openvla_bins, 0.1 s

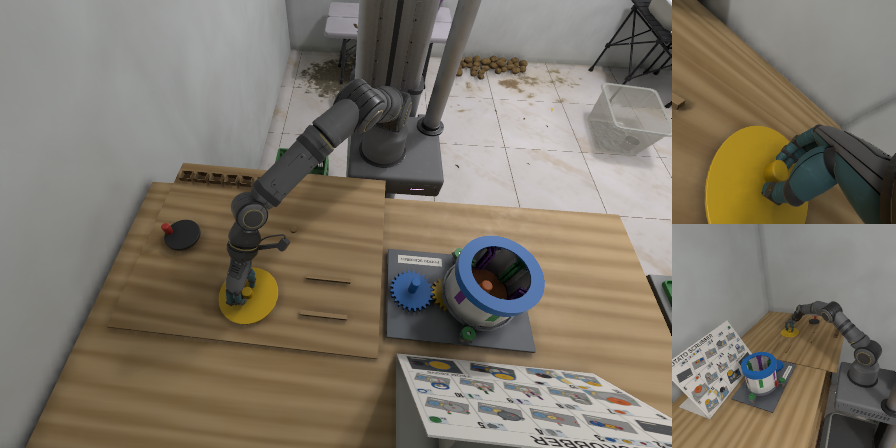R -209 159 780, 0 53 85, -43 77 -47, 28, tips 13 19 105, 17 59 105, 4 59 105. Base. Camera 1621, 0 -53 -85

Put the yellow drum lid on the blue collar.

128 128 128 128 128 128 61 128 129 128 128 126 128 128 127 128 128 128 128
